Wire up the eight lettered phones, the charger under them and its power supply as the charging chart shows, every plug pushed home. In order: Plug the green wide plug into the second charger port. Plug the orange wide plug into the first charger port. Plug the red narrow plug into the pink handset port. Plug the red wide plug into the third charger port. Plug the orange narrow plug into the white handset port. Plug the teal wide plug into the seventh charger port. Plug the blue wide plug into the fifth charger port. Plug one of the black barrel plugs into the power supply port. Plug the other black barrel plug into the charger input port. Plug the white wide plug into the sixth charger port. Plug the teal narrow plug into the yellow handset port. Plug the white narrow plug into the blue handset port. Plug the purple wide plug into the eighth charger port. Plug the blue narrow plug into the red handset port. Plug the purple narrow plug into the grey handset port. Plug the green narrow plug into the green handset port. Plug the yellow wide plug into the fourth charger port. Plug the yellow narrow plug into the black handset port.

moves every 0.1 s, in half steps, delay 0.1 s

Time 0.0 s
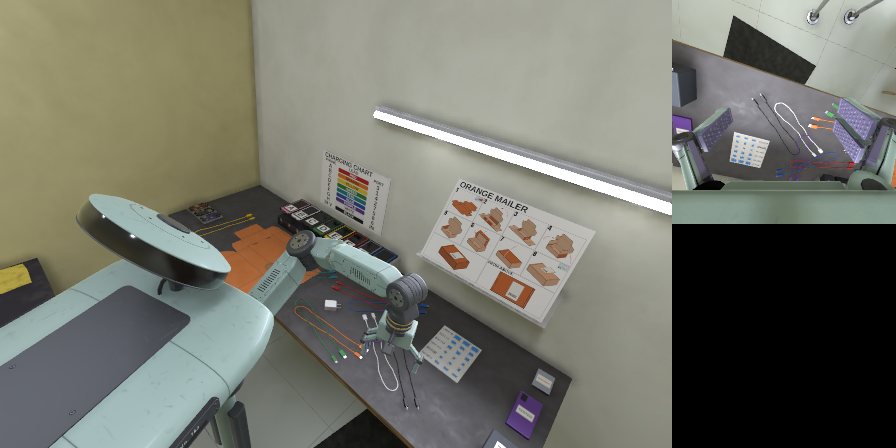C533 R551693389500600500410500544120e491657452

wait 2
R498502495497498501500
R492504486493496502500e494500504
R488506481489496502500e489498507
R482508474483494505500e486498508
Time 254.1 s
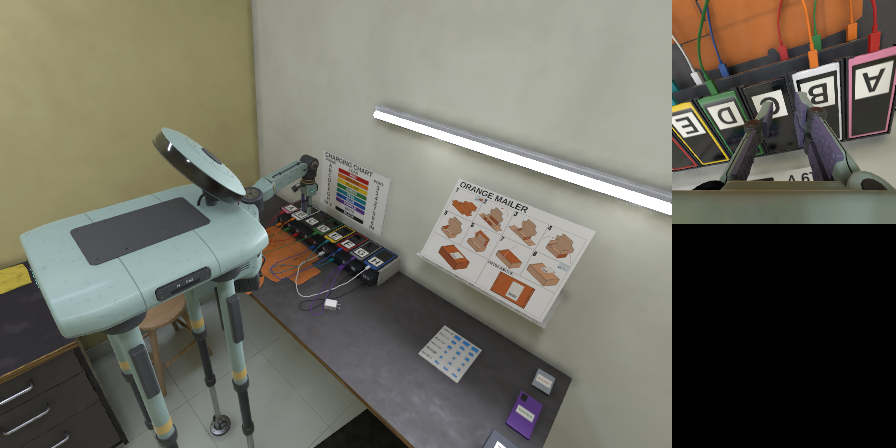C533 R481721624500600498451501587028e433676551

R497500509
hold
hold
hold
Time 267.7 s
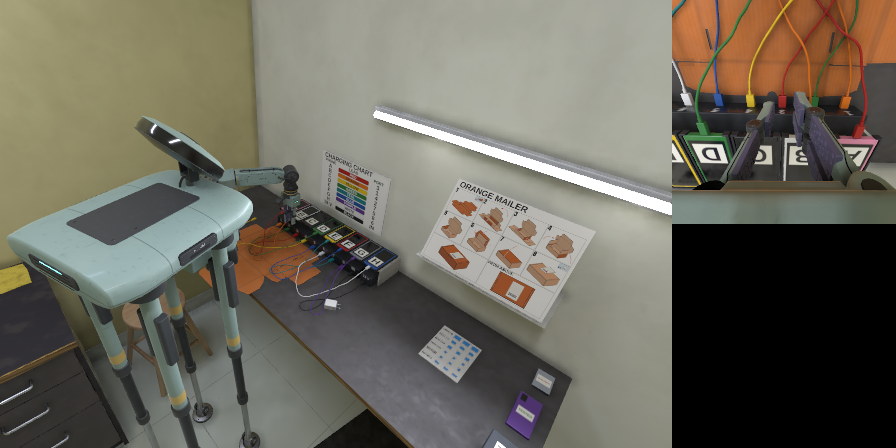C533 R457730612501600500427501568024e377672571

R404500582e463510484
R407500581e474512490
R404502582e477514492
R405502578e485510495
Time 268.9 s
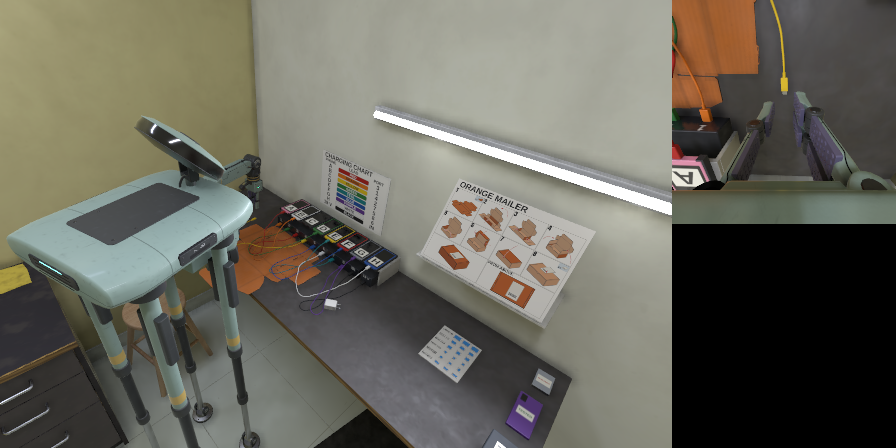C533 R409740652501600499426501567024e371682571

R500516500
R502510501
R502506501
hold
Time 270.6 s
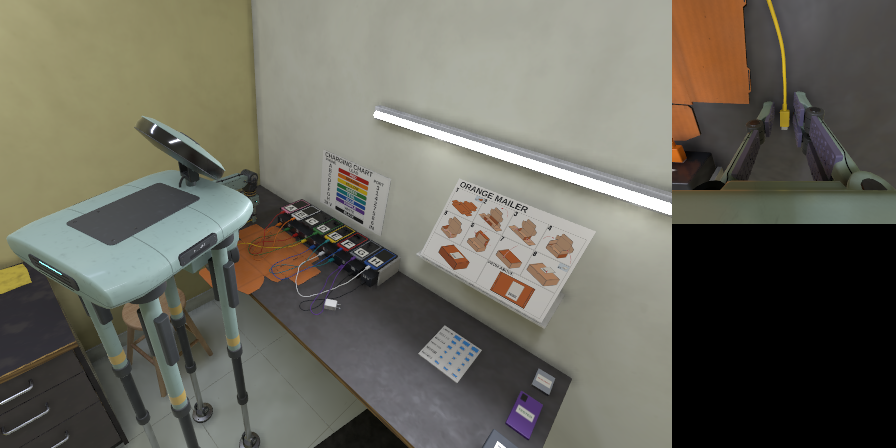C533 R405756647500600500423500564024e363690567

hold
hold
hold
hold
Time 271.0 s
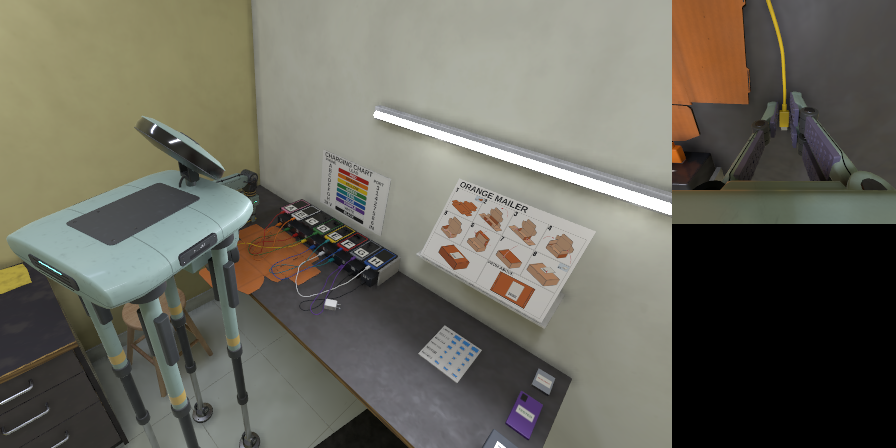C533 R405757647500600500423500564012e363690567

hold
hold
hold
hold
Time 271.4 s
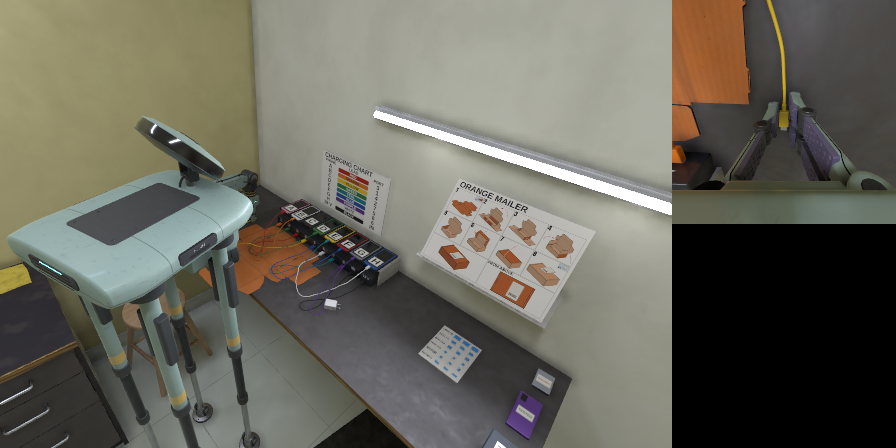C533 R405757647500600500423500564011e363690567

hold
R500488494
R499470485
R499442474e482464485
R498422465e478452479
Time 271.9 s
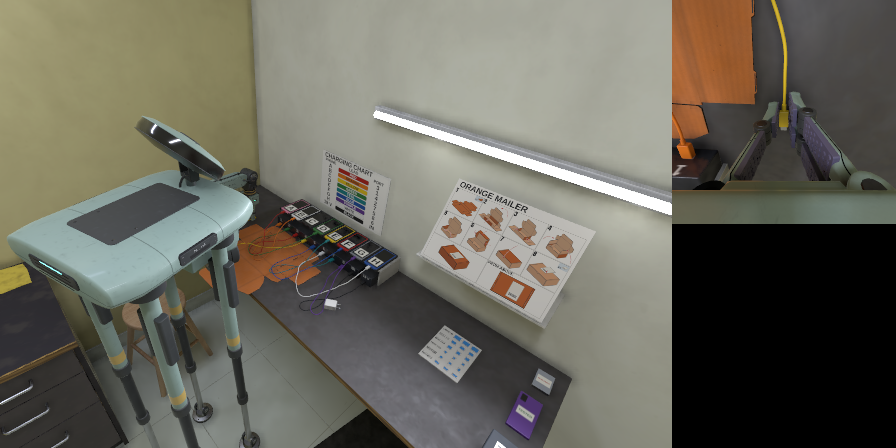C533 R405750644500600501423500564011e361686565

R499412457e475450474
R503414452e476454472
R514420437e477454470
R529428421e474456465
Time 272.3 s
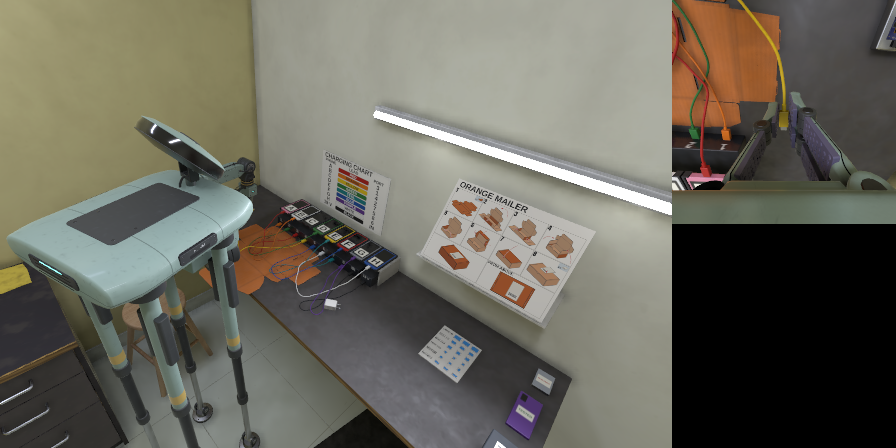C533 R406732633500600501423499564011e355675558

R541440404e475460463
R551452395e480464467
R559460392e485468471
R564466396e494472481
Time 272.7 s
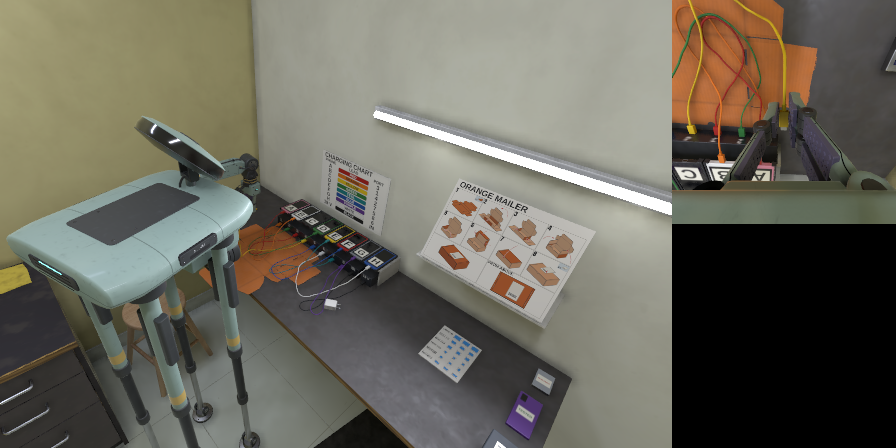C533 R417721611500600501423499564011e350667550

R579480401e508476496
R591498414e524480515
R600514424e538496535
R608522433e550522556
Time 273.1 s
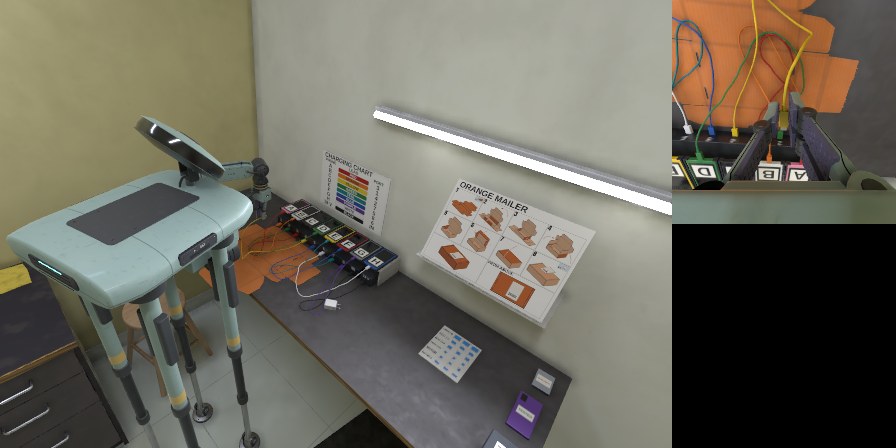C533 R435719592499600501423499564011e354663553

R613528460498502499500
R609532493498504499500
R600534530499506497500
R586534555501506498500e581522551
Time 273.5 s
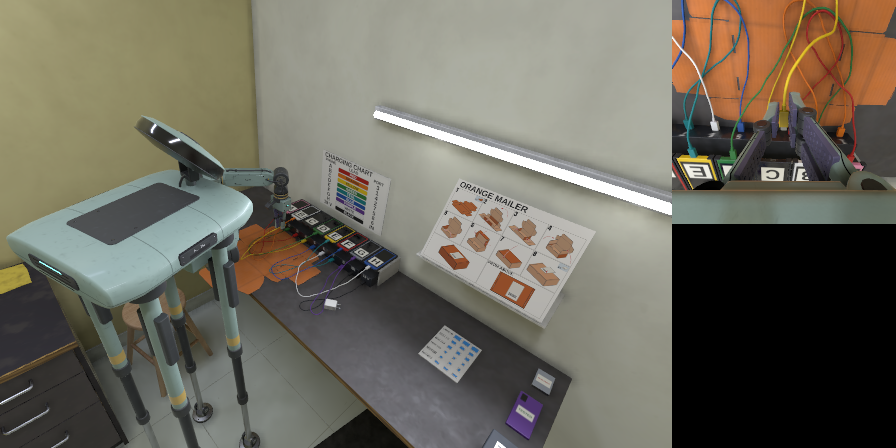C533 R458726589499600500425500566011e371667567

R566536552501506498500e565520537
R544536537e540520523
R528530529e526518516
R522522527e521514512
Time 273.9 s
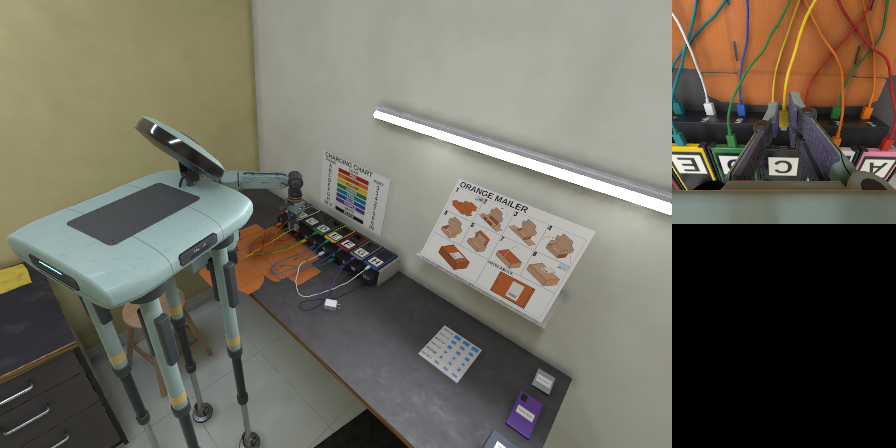C533 R469733598500600499427500568011e383672573

R520512522e518510509
R513504516e515502505
R509500510
R506500507
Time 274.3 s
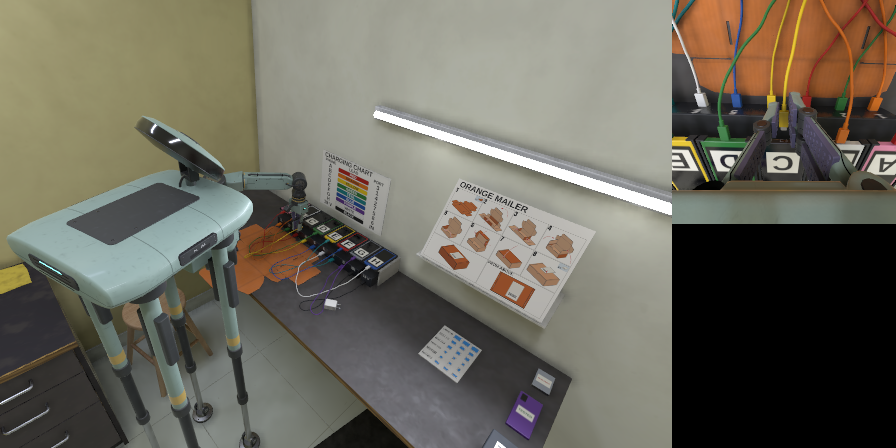C533 R473735602500600500427500568011e386673575

hold
hold
hold
R504500506500502500500
R510500512
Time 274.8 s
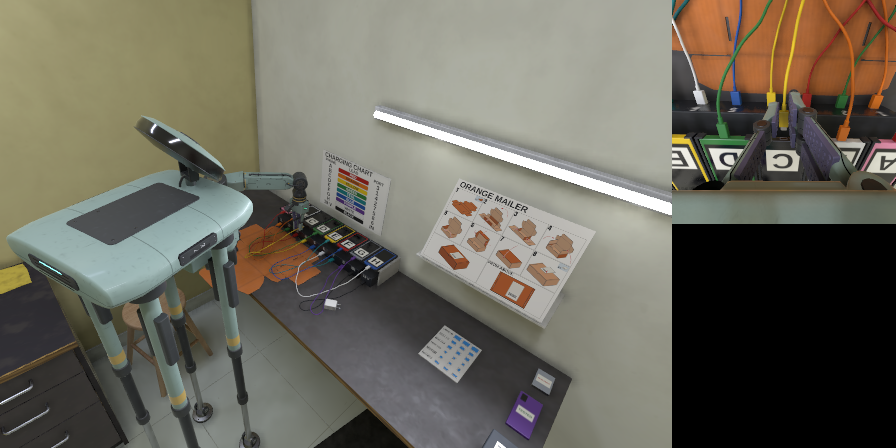C533 R473735602500600500427500568011e387673575

R514500514
R512498513
R510498512
R511500510
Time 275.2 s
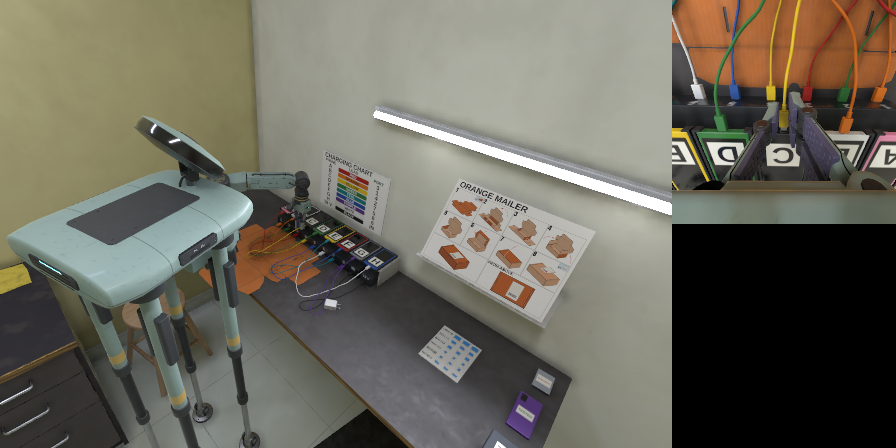C533 R476735605500600500427500569011e391674576

R508500507503500499500
hold
hold
R508500507
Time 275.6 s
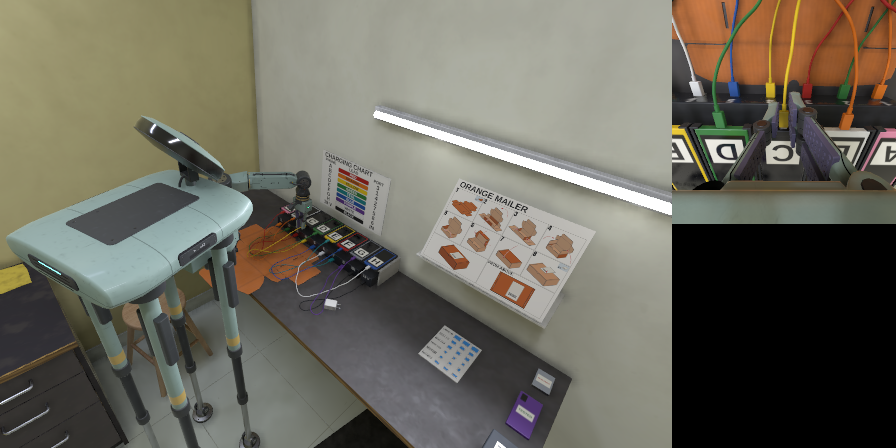C533 R476735605499600500427500569011e391674577

R509500510
R509500510
R507500509
R509500510
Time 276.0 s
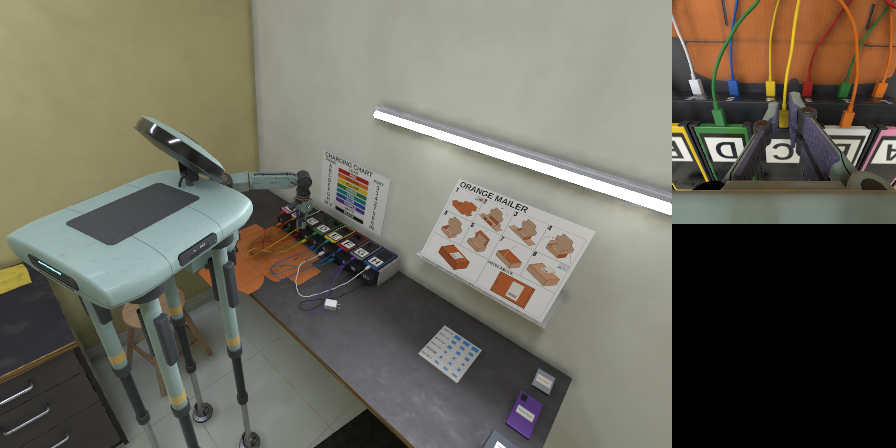C533 R477735606499600499427500569011e392674577

R508500507
R505500504
R500500500
R498500499
